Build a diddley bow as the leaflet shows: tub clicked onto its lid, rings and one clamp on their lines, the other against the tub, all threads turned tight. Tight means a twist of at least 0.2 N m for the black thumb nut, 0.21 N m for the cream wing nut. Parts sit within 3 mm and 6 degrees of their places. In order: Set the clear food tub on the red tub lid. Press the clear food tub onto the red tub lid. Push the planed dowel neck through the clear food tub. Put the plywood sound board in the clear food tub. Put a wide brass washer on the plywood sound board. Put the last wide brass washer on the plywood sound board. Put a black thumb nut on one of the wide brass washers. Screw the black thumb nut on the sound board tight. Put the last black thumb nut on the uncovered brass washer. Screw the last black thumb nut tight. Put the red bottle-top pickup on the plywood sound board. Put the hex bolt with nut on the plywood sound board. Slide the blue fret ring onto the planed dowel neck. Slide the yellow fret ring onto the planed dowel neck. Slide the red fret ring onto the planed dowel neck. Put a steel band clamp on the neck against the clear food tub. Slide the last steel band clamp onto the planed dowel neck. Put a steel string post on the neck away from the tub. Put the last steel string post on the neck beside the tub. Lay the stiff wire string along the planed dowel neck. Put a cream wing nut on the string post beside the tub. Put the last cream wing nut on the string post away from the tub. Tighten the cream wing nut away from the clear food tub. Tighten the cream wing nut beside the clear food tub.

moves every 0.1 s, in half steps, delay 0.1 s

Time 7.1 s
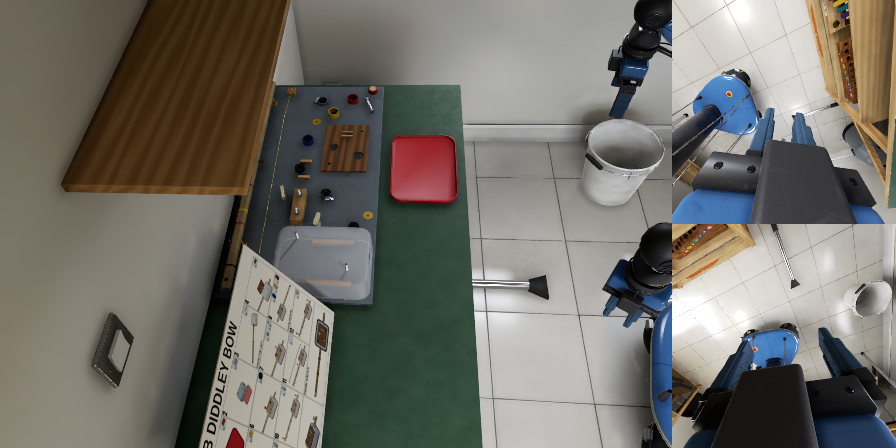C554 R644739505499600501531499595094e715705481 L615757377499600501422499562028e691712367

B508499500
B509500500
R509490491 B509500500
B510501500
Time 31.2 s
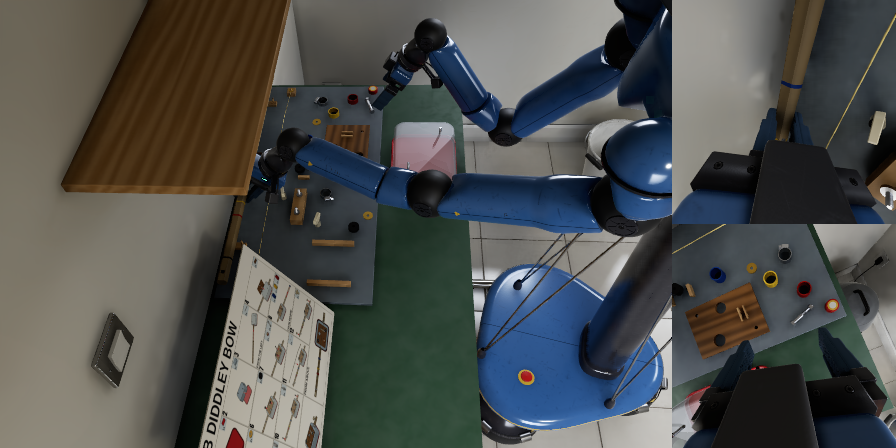C554 R512761548452586516531499595094e591769519 L422771475435575505575566493023e532730436

R502462498e502462500 L504460499e500462500
R502454500e500456502 L502452500e500456500
R502448500e496454503 L500448500e500456500
R500446500e494454503 L500446500e498458500
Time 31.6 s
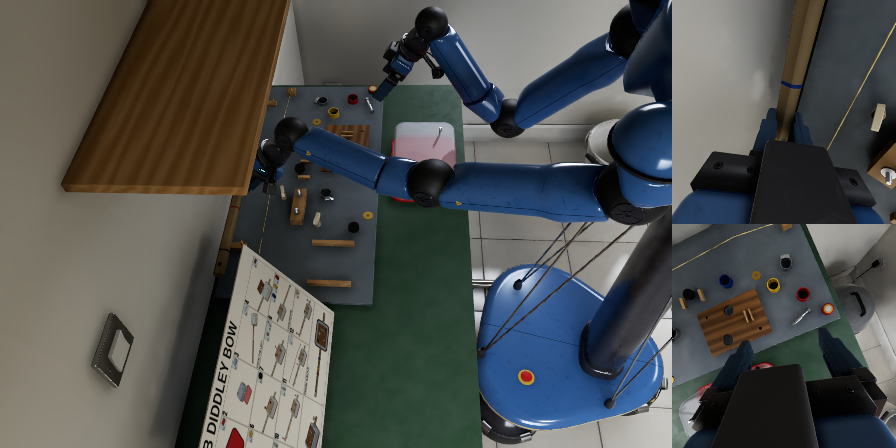C554 R512751548452586516531499595094e591758519 L422761475435575505575566493023e532719436

R500450500e496456503 L502450500e500458500
R502456500e500458500 L502454500e500458500
R502458500e502460500 L502458500e500458500
R500458500e502460500 L500456500e500456500
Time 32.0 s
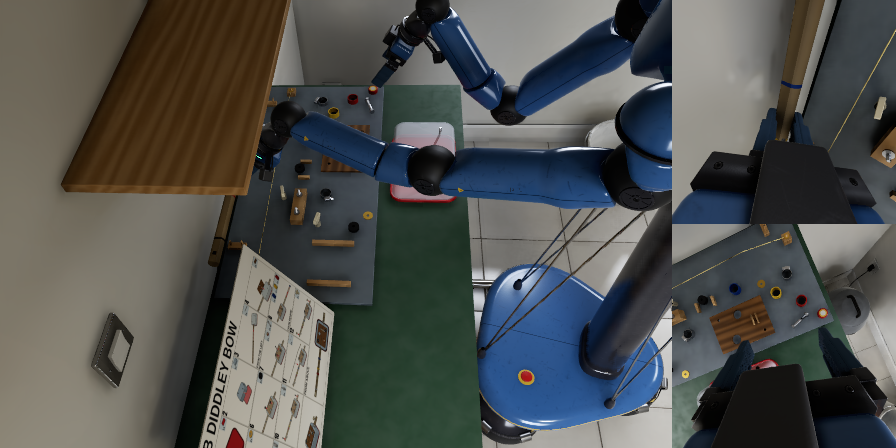C554 R512741548452586516531499595094e590751520 L422752475435575505575566493023e532712436

R500456500e500458500 L500456500e500456500
R502456500e500458500 L500454500e500458500
R502460500e502460500 L502458500e500460500
R500458500e502460500 L502456500e500458500
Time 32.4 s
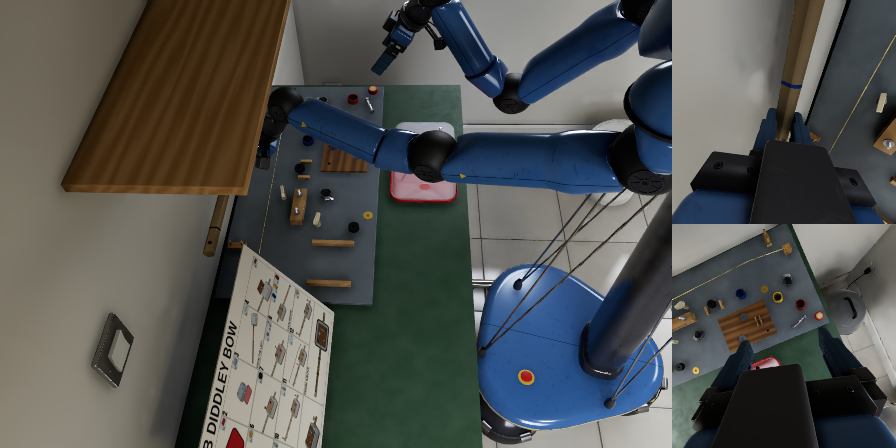C554 R512731548452586516531499595094e590739520 L422741475435575505575566493023e532700436

R500456500e500458500 L502454500e500456500
R502456500e500458500 L500454500e500456500
R502456500e500460500 L500456500e500458500
R502456500e500460500 L502456500e500460500
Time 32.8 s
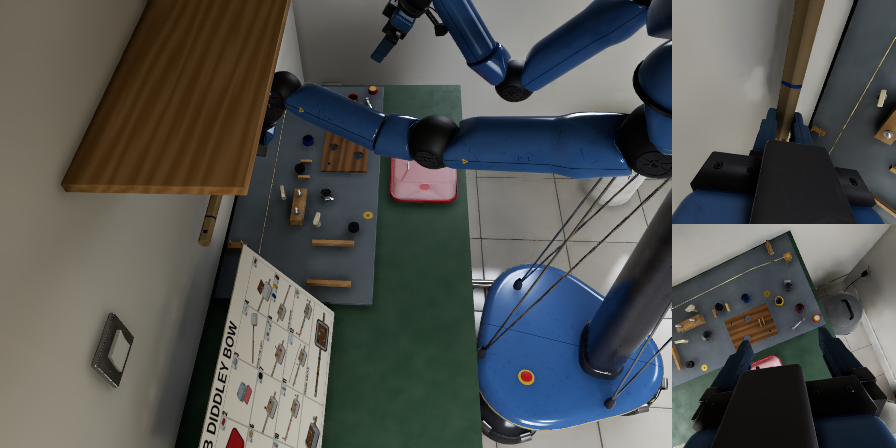C554 R512721548452586516531499595094e590729520 L422731475435575505575566493023e532691436

R500458500e500460500 L502456500e500458500
R500458500e502460500 L502458502e500458500
R502458498e502460500 L500458500e500458500
R502458498e502460500 L500456500e500458500
